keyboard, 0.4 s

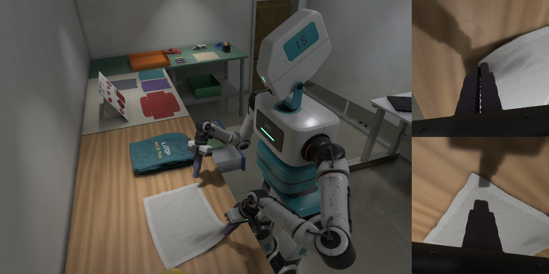R -91 945 1068, -19 91 -36, 74 -11 -66, 0. L 46 961 736, -41 90 17, -85 -31 -42, 3. Base. Camera 1822, -2 56 83, 100 4 0

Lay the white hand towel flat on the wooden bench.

R> d1 r4 w1 i1 q2 z15 L> d6 f10 w2 i1 l2 z2
